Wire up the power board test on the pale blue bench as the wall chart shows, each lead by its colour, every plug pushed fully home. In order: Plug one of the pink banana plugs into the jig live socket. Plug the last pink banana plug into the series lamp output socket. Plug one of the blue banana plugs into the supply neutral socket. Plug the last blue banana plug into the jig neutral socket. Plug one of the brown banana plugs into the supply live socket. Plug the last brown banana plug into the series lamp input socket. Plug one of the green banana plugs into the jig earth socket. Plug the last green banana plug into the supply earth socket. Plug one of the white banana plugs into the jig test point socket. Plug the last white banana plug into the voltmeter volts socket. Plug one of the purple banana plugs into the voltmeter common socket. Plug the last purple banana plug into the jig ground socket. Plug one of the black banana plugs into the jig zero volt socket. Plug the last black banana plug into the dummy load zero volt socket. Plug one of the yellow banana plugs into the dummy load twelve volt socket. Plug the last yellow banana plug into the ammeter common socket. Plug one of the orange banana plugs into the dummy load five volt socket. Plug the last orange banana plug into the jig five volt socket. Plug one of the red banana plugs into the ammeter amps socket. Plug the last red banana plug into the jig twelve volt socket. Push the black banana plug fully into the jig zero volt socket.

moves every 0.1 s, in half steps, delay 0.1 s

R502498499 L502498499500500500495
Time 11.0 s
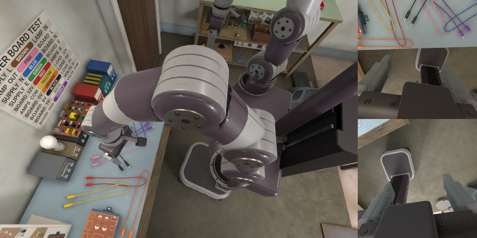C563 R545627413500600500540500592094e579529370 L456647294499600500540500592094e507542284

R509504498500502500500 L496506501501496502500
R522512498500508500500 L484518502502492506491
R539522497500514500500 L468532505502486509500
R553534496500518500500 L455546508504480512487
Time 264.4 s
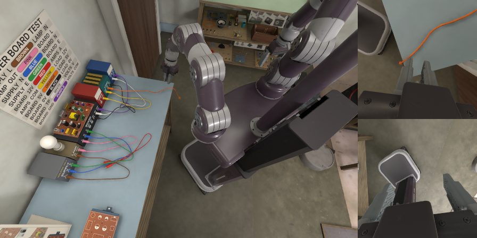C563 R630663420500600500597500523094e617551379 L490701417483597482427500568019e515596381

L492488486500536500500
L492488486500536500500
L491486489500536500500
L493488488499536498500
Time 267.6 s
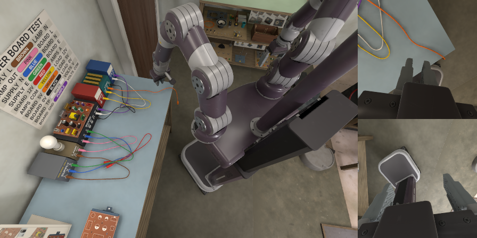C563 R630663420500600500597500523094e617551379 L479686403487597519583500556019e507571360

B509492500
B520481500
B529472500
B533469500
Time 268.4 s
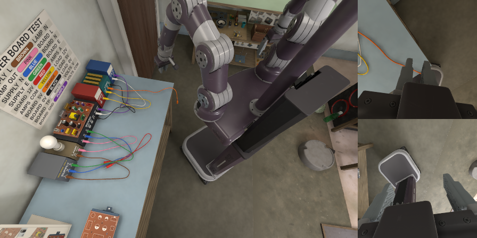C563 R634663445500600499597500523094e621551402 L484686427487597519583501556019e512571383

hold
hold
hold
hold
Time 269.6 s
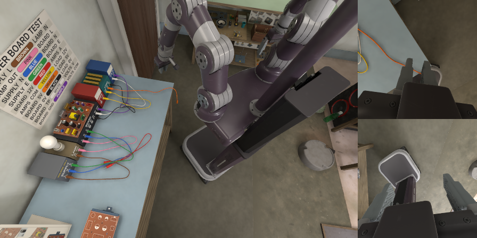C563 R634663443500600500597500523094e621551402 L483687425484597519577500564019e512571383

L498506488504466505500
L498508488504464505500
L498508488504462505500
L498508488504462505500
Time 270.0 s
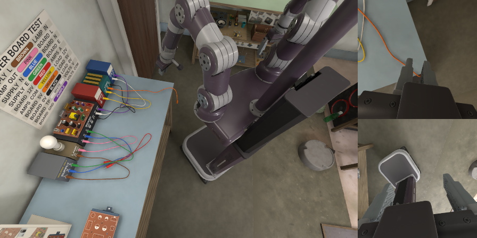C563 R634663442500600500597500523094e621551402 L483688423478596516560500580019e516575381

L498508488504464505500
L500508487502464503500
L501508489501462504500
L501510489502462506504
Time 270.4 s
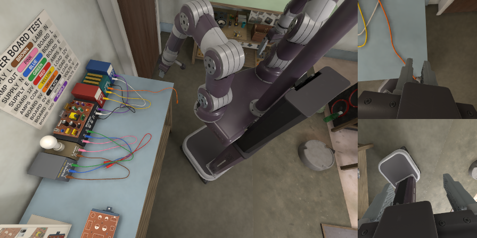C563 R634663442500600500597500523094e621551402 L483691420470595510532500595019e519579379

L500508487502464506500
L500508487501464504497
L500508487501464504500
L500510487499464506500
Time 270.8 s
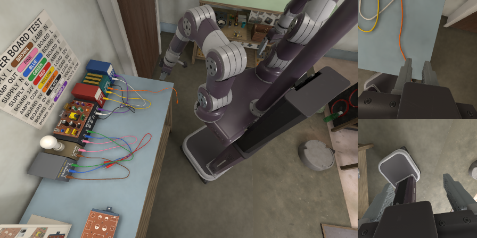C563 R634663442500600500597500523094e621551402 L483693418466594503508500600020e521583380

L500510487499464506500
L502510486499464506500
L502508486499464506500
L502508486499464506504
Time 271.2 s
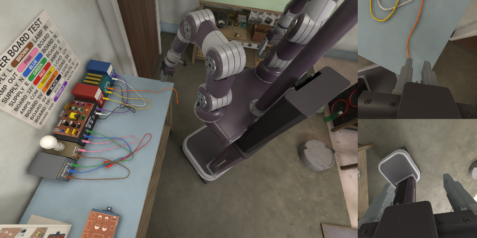C563 R634663442500600500597500523094e621551402 L483696415462592491476500597020e522587382

L502508486498464504500
L502510486498462504497
L503510488498464504500
L504508486498464504500
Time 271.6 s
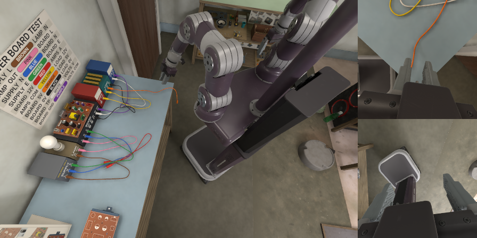C563 R634663442500600500597500523094e621551402 L484698413464591479450500586022e521591385

L503508485497464505500
L504508486497464505500
L504508486498464504500
Re500502500 L504510486497464502500e486510524
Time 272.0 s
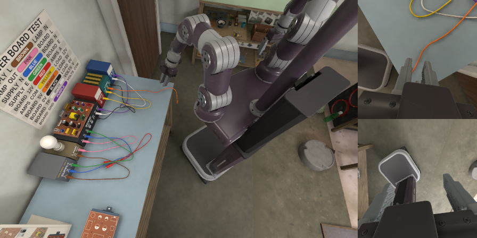C563 R634663443500600500597500523094e621551402 L485700410469589467427500569022e520595389

Re500504500 L503510488497464502500e481506531
Re500504500 L503508488497466502504e480504529
L504508489497468502500e483508524
Re501500502 L506508488497472502500e485508520
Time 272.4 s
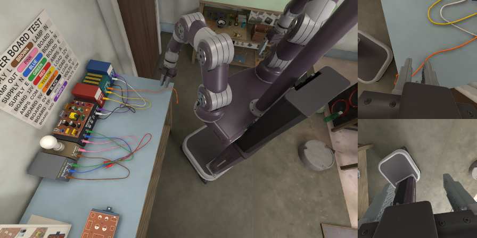C563 R634663443500600500597500523094e621551402 L485702408476588458413500550026e516596395

Re500502500 L505504491497478502497e487504516
L502502493498486501500e492504509
L502500496500492500500
hold
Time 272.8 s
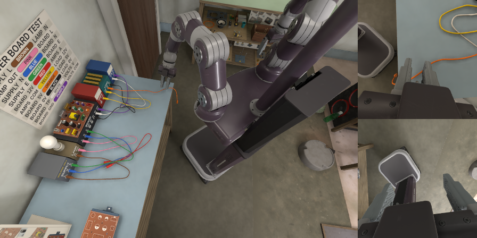C563 R634663443500600500597500523094e621551402 L486703406482587453407500536023e514597397

hold
hold
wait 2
L500500500502510499500
L501500504506520498500
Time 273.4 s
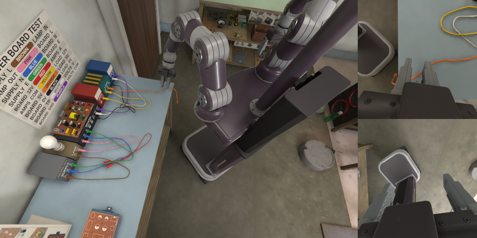C563 R634663443500600500597500523094e621551402 L486703406481587454408500538023e514597397

L503500508508528497500
L503500508508532497500
L503500508508534494500
L505500509508534494503
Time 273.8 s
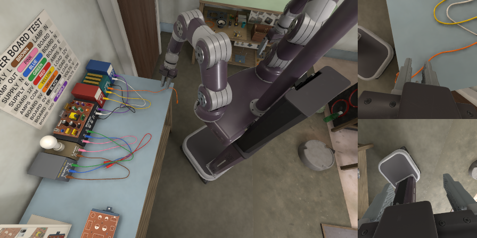C563 R634663443500600500597500523094e621551402 L487704408475589463417500556023e517594395

L506500508508532494500
L505500509508534494500
L505500509507534492495
L506500508505532491500
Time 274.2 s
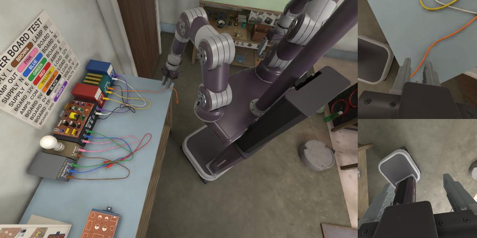C563 R634663442500600500597500523094e621551402 L488704411471593477437500578023e518591392

L506500508507532492500
L507502509507534492500
L507504509505534491500
L506508508503532490500
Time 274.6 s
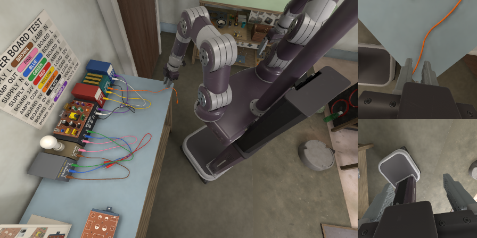C563 R634663442500600500597500523094e621551402 L489704413472595487456500590021e519589390

L505520506502526493500
L504530505503518495503
L503534500
L500532497500502500496
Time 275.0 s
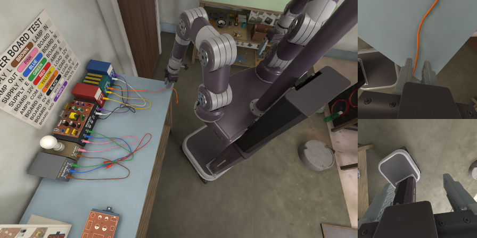C563 R634663442500600500597500523094e621551402 L490710414475597493473500596024e517592391

L499522498
L502512499
L502504499502500499500
hold
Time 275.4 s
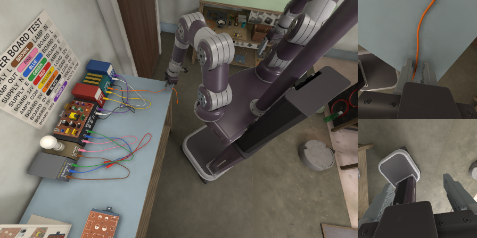C563 R634663443500600500597500523094e621551402 L490714414475596493473500596020e517595392

hold
L499498498500500500480
hold
hold
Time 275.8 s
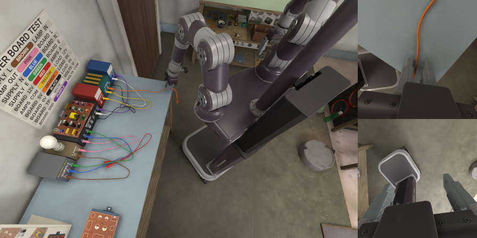C563 R634663442500600500597500523094e621551402 L490714414475597493473500596003e517595392

hold
hold
hold
L488486492500498500500
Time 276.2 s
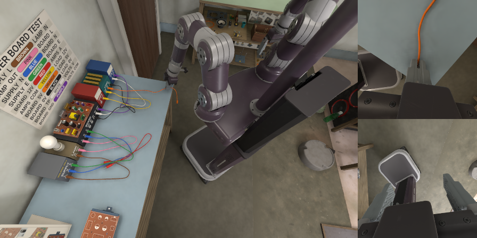C563 R634663442500600500597500523094e621551402 L490714414475597493473500596003e517595392

L473474486500494500500
L462466481500492500500
L457460475500490500500
L453456476500490500500
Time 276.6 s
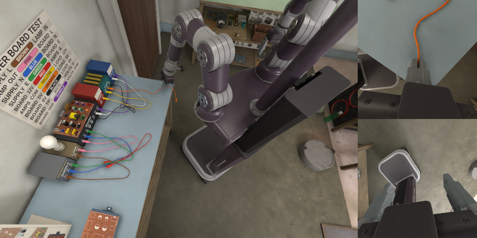C563 R634663443500600500597500523094e621551402 L483707411476597492468500595003e512589388

L454458475498490501500
L456458476498490501500
L454458478498490501500
L454456478500490500500
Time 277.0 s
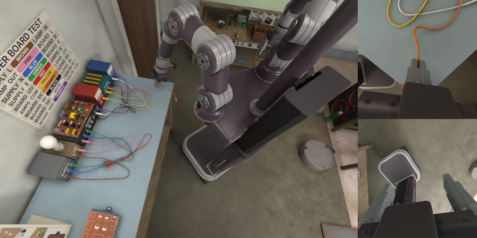C563 R634663442500600500597500523094e621551402 L471697405476597490460500592003e508583383

L454458475500488500500
L454468468498488501500
L456478458498488501500
L463492450500486500500
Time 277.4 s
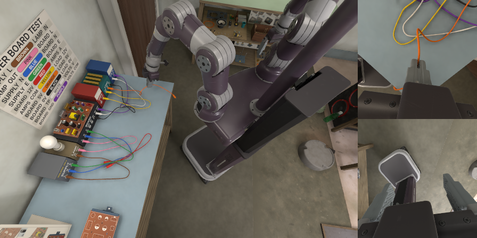C563 R634663442500600500597500523094e621551402 L461691397478597488451500587003e504578377

L468504444500484500500
L468510441498486501500
L471512441498486501500
L474512441498486501500
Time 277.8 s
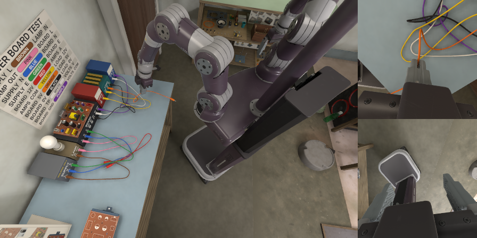C563 R634663442500600500597500523094e621551402 L455693386479597485443500582003e498579372

L474514441498486501500
L483518440498486501500
L492522438500488503500
L497524438501490502500
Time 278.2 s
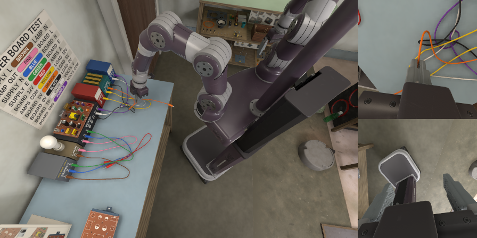C563 R633663442500600500597500523094e621551402 L451697372480597483435500576003e494582365

L501526440500490500500
L503526439498490501500
L501526440498490501500
L501526440500490500500
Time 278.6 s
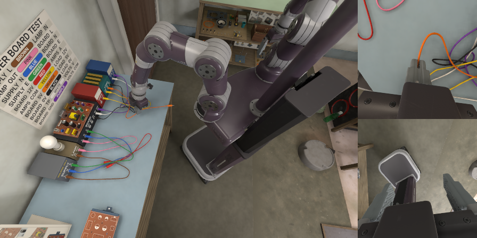C563 R634663442500600500597500523094e621551402 L451704357482597482429500570003e491586359

L503526439500490500500
L503526439498492501500
L500524442498492501500
L500520452498492501500
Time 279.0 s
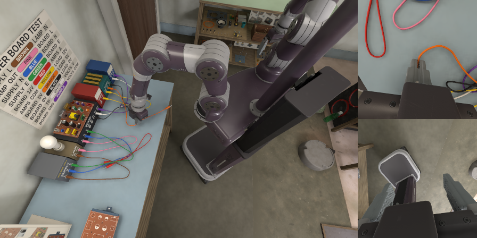C563 R634663442500600500597500523094e621551402 L451710346483597481425500566003e489591351

L501514466498494501500
L502506483
L503500495
hold
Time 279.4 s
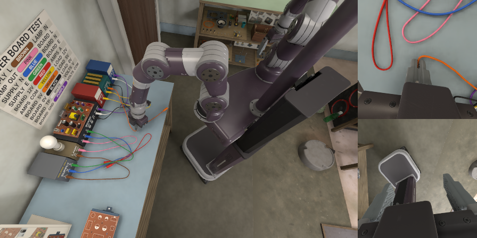C563 R633663442500600500597500523094e621551402 L451712341483596480423500564003e489593349

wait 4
L501498502
hold
hold
hold
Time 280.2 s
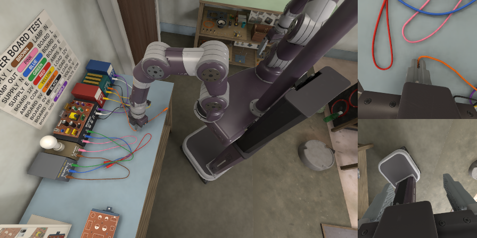C563 R633663442500600500597500523094e621551402 L451712341483596480423500564003e489593349

L486500501500506500500
L470500504500512500500
Re500502500 L455500505500518500500e462502500
L445500505500522500500
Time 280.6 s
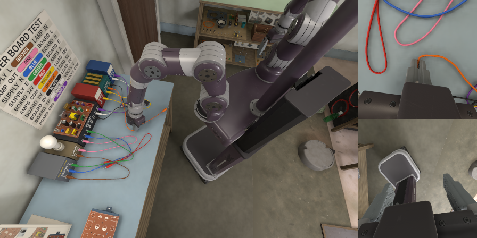C563 R634663442500600500597500523094e621551402 L445712342482597481429500570003e484593349

L443502505500524500500
L441500506501526502500
L444498506501526502500
L447498507501524502500
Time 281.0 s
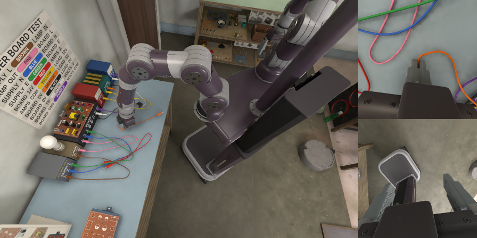C563 R633663442500600500597500523094e621551402 L430713343479597486445500584003e475595348

L457498506501518502500
L471498502500512500500
L484498500
hold
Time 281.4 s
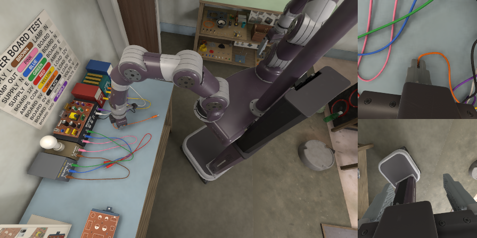C563 R633663442500600500597500523094e621551401 L425713344478597488452500588003e471596348

hold
hold
hold
hold
L501498502500502500516
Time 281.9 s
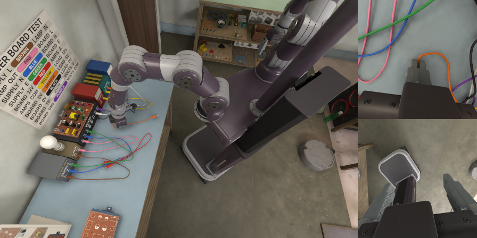C563 R633663442500600500597500523094e621551401 L425713344477597488452500588003e471596348

hold
L502498499
hold
L506490501
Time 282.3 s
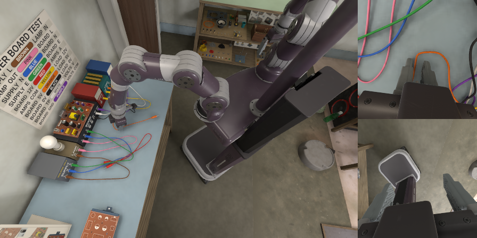C563 R633663442500600500597500523094e621551401 L425713344477597488453500588019e471596348

L511474504
L516464508502508499500
L520466509501520494500
L522474511503530490500
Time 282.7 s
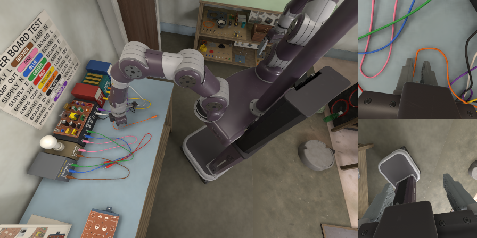C563 R633663442500600500597500523094e621551401 L427707345478597489457500590019e473589348

L519482511504534492500
L517490509505536496500
L516494510507536502500
L517496509504536505500
